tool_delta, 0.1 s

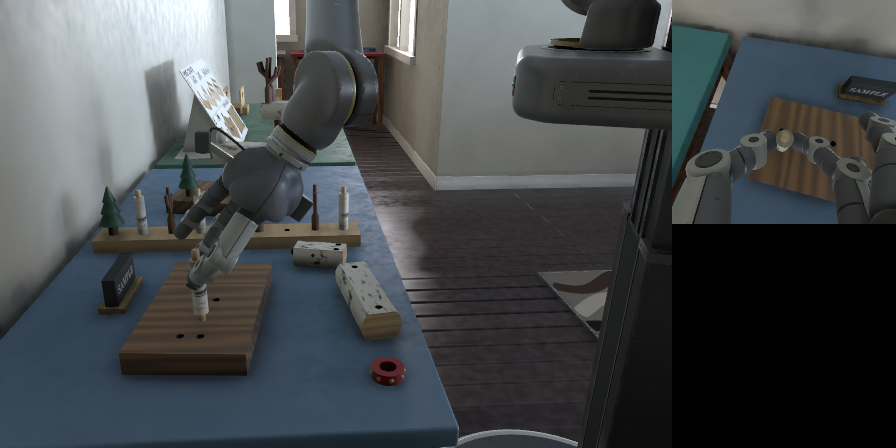R -171 309 651, -61 78 -11, -19 0 98, 12, tips 0 -19 175, 30 95 176, 0 16 177, -30 94 176. Camera 438, 0 36 93, 100 0 0

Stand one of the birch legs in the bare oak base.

R496493510500500500489t500523490i500500500m500464480r500501500
